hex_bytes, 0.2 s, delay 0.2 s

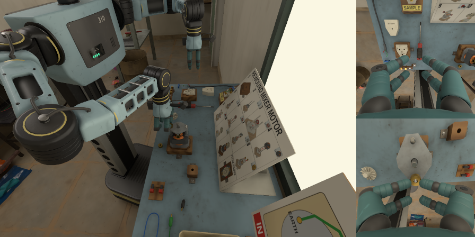R -85 483 452, 0 100 -1, -14 0 -99, 12, tips 18 -14 109, 19 14 109, -19 15 109, -19 -15 109. L 49 369 736, 0 100 0, -10 0 -99, 25, tips 19 21 131, 19 -21 131, -19 -21 131, -19 21 131. Base. Camera 619, -5 70 71, 100 7 0

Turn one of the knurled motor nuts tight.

81385E8067F3807331E36800800800800800800800800800800800800800800800800800800C6C800800800800800800800800800800800800800800800
